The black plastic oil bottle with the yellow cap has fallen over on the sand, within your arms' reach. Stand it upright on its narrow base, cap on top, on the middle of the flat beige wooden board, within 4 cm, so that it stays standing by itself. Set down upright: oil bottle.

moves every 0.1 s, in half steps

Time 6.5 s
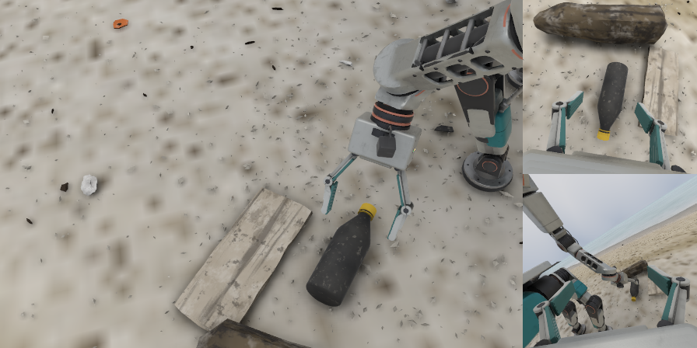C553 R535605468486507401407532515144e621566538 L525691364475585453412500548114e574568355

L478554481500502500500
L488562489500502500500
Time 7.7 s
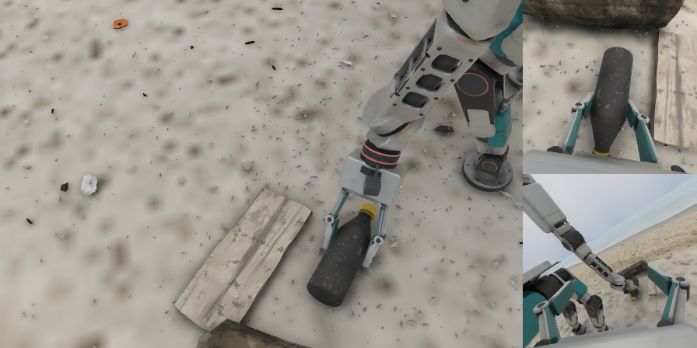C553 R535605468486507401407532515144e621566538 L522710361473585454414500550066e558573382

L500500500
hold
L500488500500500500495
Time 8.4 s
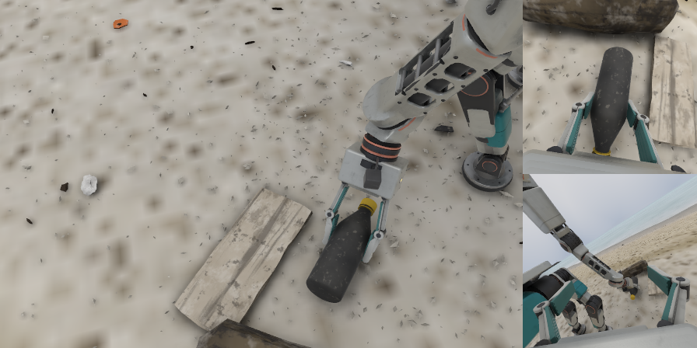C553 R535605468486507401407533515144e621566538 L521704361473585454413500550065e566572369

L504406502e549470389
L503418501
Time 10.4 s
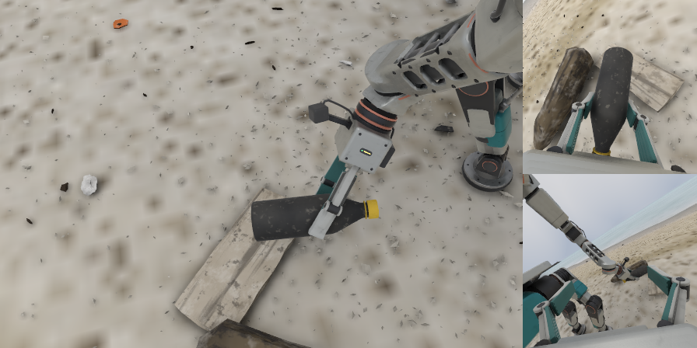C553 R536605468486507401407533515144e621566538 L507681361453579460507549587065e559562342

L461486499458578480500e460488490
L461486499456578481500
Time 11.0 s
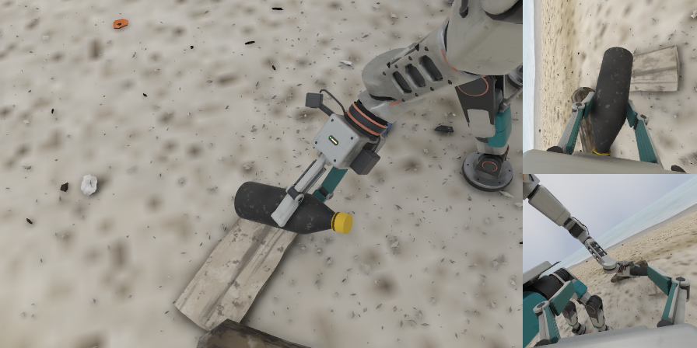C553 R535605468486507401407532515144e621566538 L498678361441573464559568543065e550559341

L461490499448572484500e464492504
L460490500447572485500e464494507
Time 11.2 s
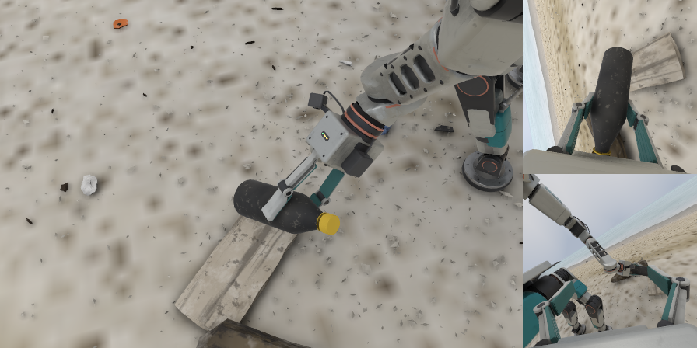C553 R535605468486507401407532515144e621566538 L495677361438571466568570520065e548559341

L458492499444570484500e465494509
L458492499442570485500e469496508
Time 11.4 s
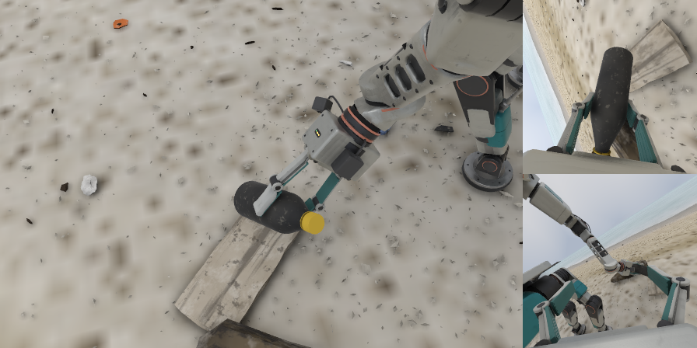C553 R535605468486507401407532515144e621566538 L491676361434568468573568496065e545558341

L458494502441568486500e472498512
L460494500439566488500
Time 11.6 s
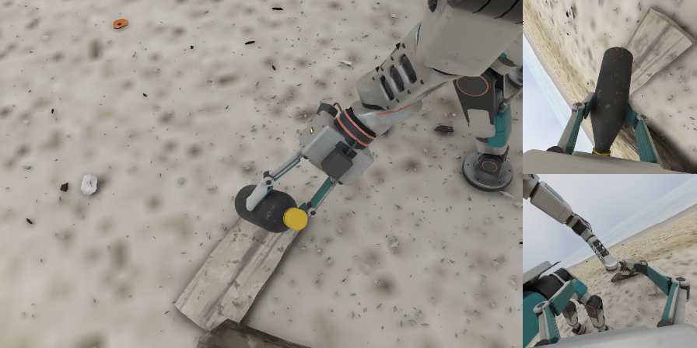C553 R536605468486507401407533515144e621566538 L488676361431566470572563472065e543558342

L458496502437566489500
L460498500437564489500
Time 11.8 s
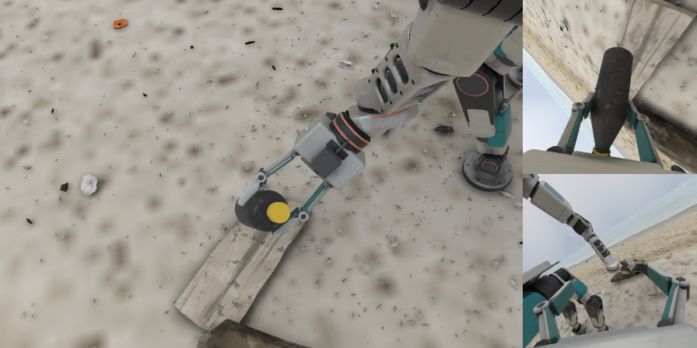C553 R535605468486507401407532515144e621566538 L485675361428563471567554449065e541558343

L460500500436564490500
L460502500435562493500
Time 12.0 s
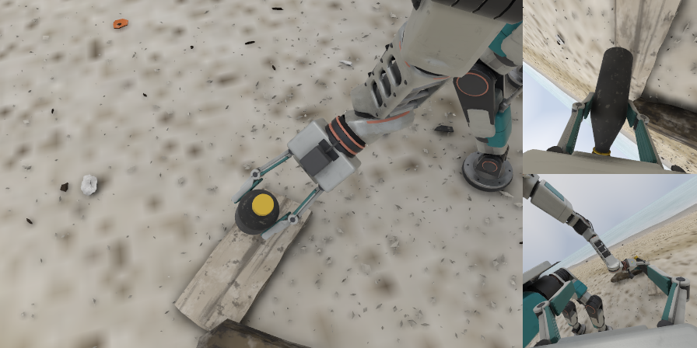C553 R535605468486507401407532515144e621566538 L482675361426561473561545434065e540558345

L460506500435560493500
L462510501439554495500
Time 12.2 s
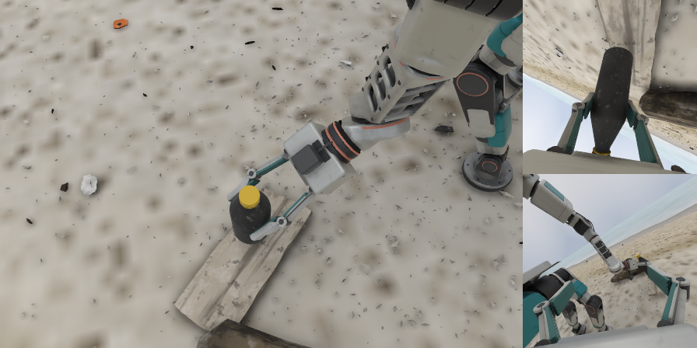C553 R535605468486507401407532515144e621566538 L478676361422557476546527415065e539559347

L462514501445546496500
L471520500455536497500
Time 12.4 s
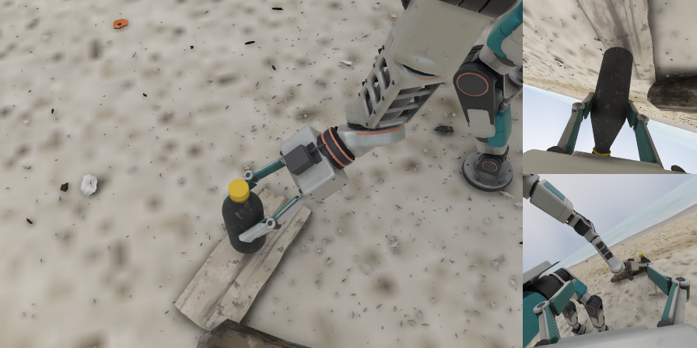C553 R535605468486507401407532515144e621566538 L475677361419555478535513407065e538561350

L477528501465528497500
L487534502
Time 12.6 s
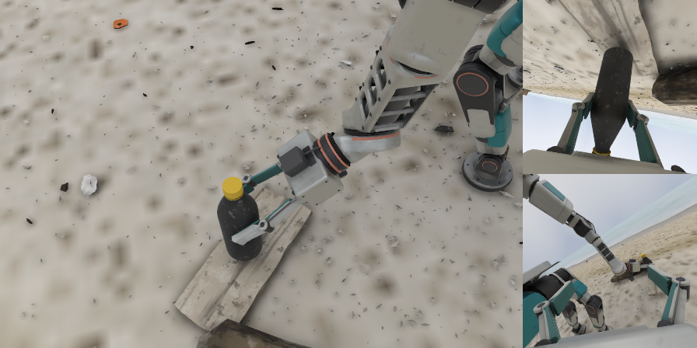C553 R535605468486507401407532515144e621566538 L474679361418554478529505404065e539563354

L493536500
L497532499
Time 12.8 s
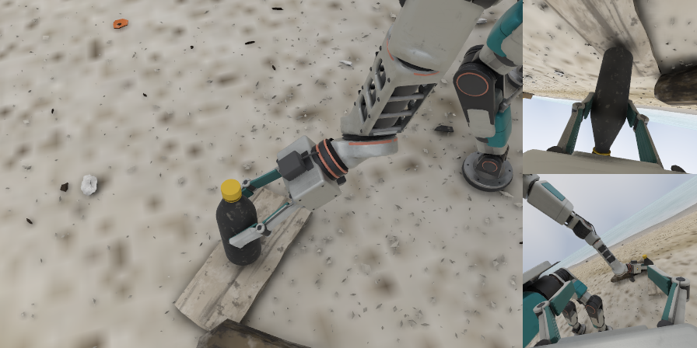C553 R535605468486507401407532515144e621566538 L473682361418553479525501403065e540565359

L500528500
L500524500
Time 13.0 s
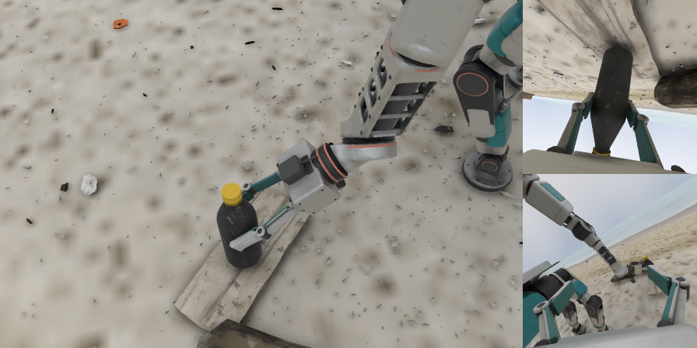C553 R535605468486507401407532515144e621566538 L473684361418553479525501403065e542567364

L500520500
hold
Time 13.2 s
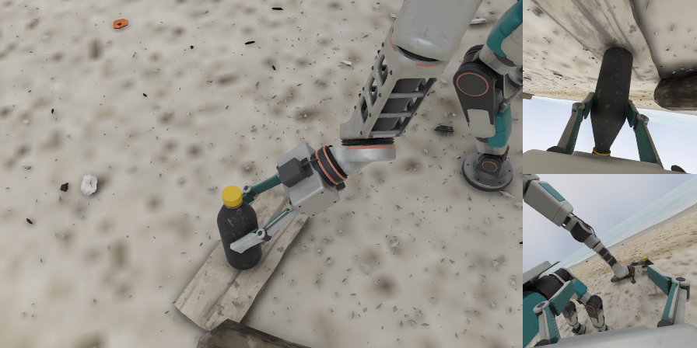C553 R535605468486507401407532515144e621566538 L473686361418553479525501403065e543568369

hold
L503506501499500498500
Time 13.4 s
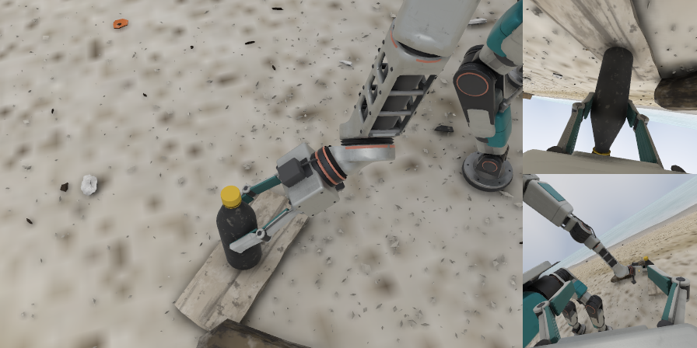C553 R536605468486507401407532515144e621566538 L473686361418553479526501403065e544569372

hold
hold
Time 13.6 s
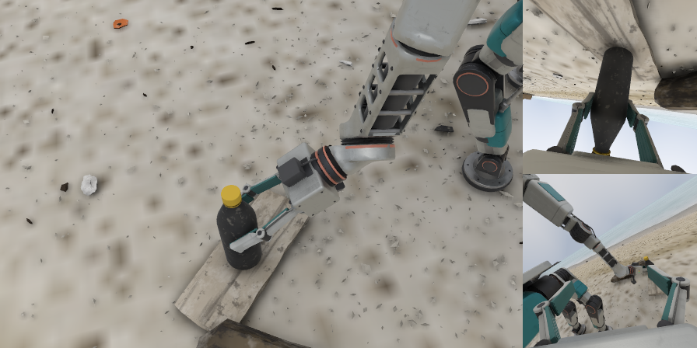C553 R536605468486507401407532515144e621566538 L473686361418553478525500403065e544569372

hold
L502504499499500498540
L502504499500500500540
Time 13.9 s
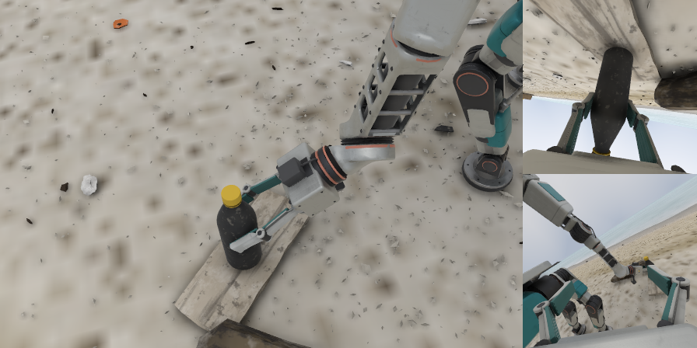C553 R536605468486507401407533515144e621566538 L473686361418553478525500403068e544569372

L502502499500500500540
L498498501500500500526
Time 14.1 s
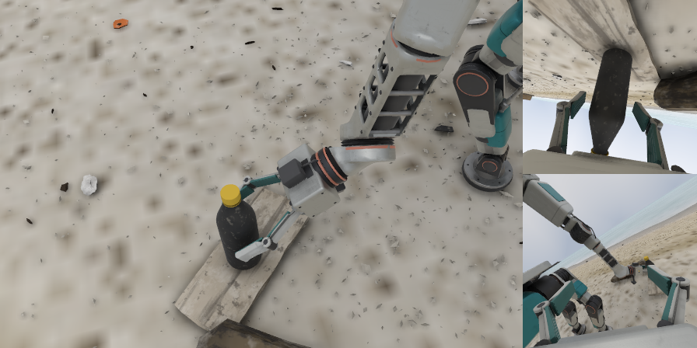C553 R535605468486507401407532515144e621566538 L473686361418553478525500403107e544569373

hold
hold
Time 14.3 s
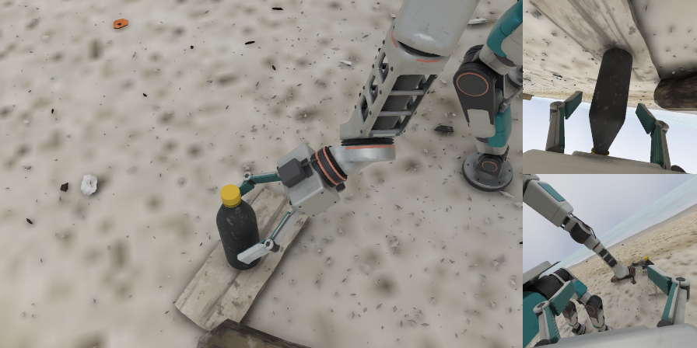C553 R535605468486507401407532515144e621566538 L473687361418553478525500403114e544569372

L503498501
L514490503
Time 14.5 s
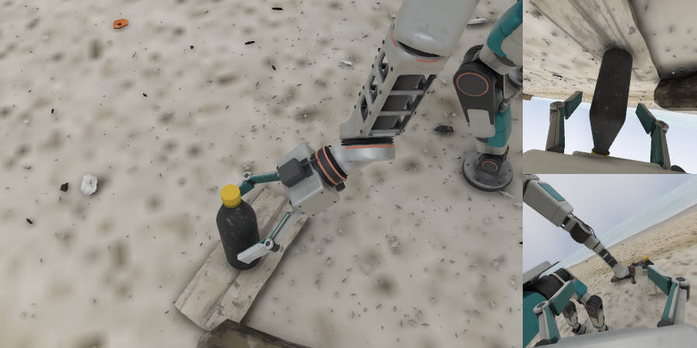C553 R535605468486507401407532515144e621566538 L473687361418553478525500403114e544569372

L528480506e483480427
L547462510e479468399
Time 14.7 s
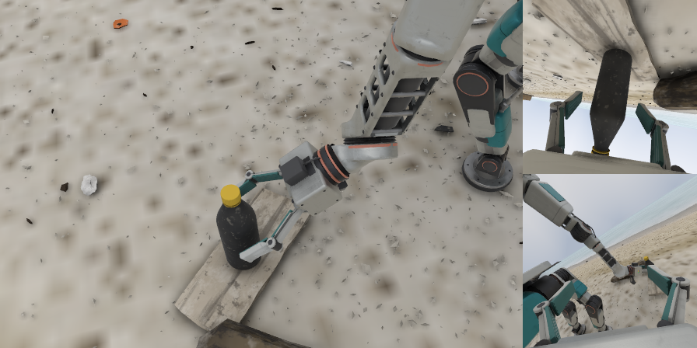C553 R535605468486507401407532515144e621566538 L475685361418553478526500403114e543568367

L563448516e479460392
L578434516e484456393
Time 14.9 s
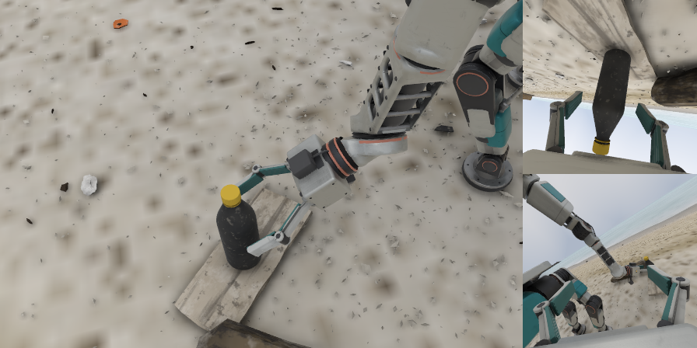C553 R535605468486507401407532515144e621566538 L479682363418553478526500403114e542565359

L581422518
L580414519
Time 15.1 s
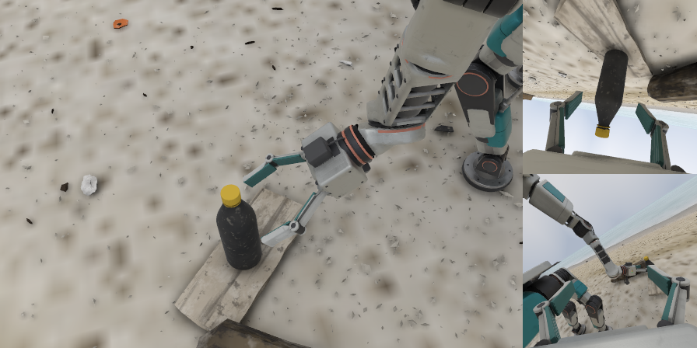C553 R535605468486507401407532515144e621566538 L485676364418554478526500403114e540562350

L576408517
L569406517
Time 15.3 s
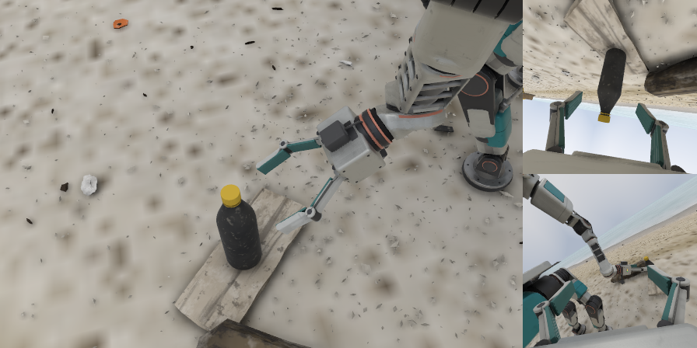C553 R535605468486507401407532515144e621566538 L491669366419554478526500403114e540558344

L560404515
L545422511e492468455
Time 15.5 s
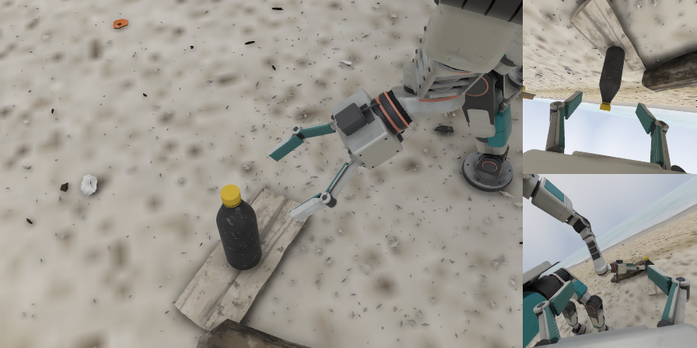C553 R535605468486507401407532515144e621566538 L496662367419554478526500403114e540555338

L526450507
hold
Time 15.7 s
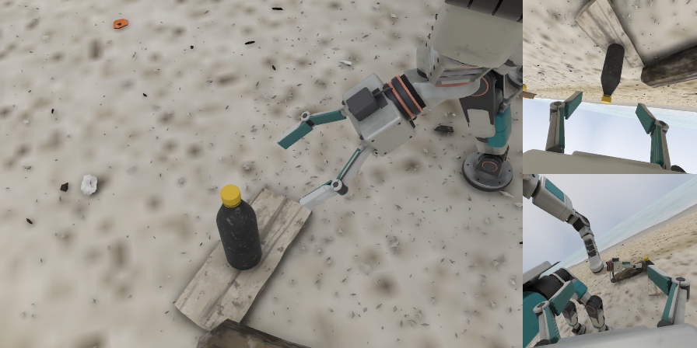C553 R536605468486507401407533515144e621566538 L500657368419554478526500403114e539552335

L501492502
hold
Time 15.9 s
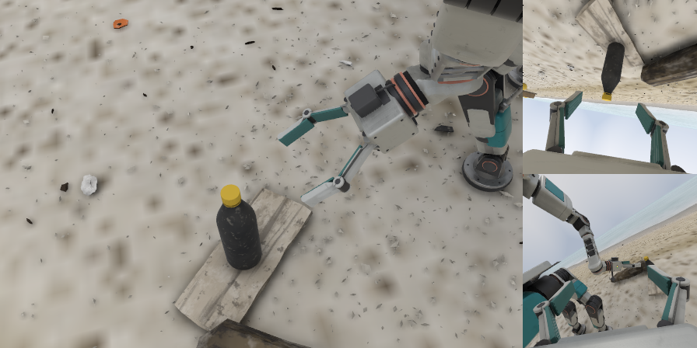C553 R535605468486507401407532515144e621566538 L500656368418554478526500403114e539552335

hold
hold
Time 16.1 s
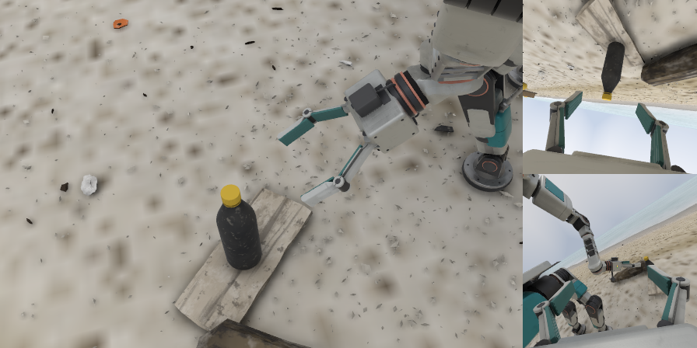C553 R535605468486507401407532515144e621566538 L500655368418553478526500403114e539552335

hold
hold
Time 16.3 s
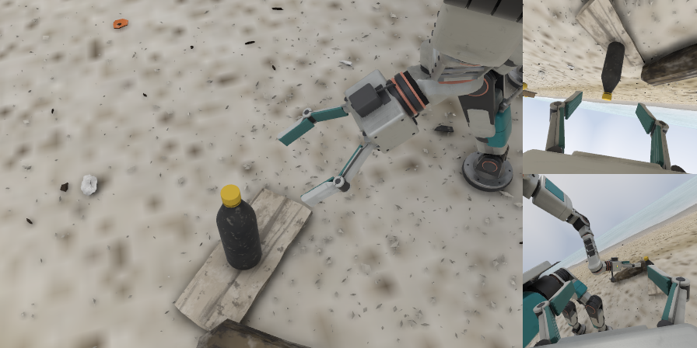C553 R535605468486507401407532515144e621566538 L500655368418553478526500403114e539552335

hold
hold
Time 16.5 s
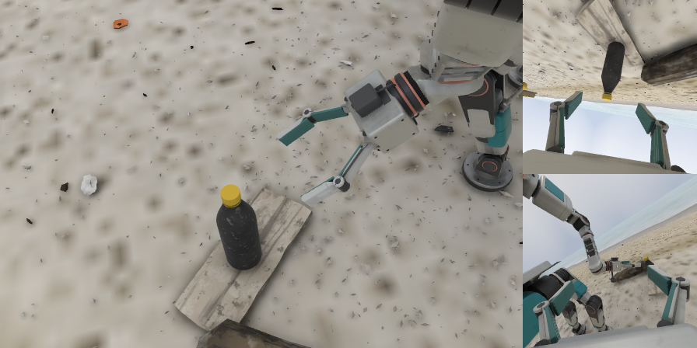C553 R535605468486507401407532515144e621566538 L500655368418553478526500403114e539552335

hold
hold
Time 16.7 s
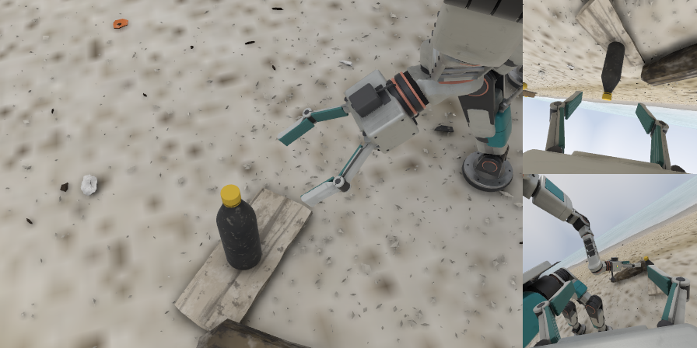C553 R535605468486507401407532515144e621566538 L500655368418553478526500403114e539552335

done
